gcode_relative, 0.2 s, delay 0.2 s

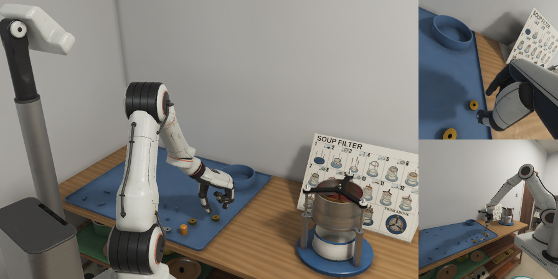R 586 248 73, 0 -1 -100, 94 -33 0, 25, tips 22 34 177, 21 99 178, 9 62 105, -14 57 94, -30 56 85. Base. Camera -442 -795 1036, 63 65 -42, 71 -71 -4

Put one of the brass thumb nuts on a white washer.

G91 G1 X1.7 Y5.9 Z-11.0 A0.0 B0.0 C0.0 S24.0
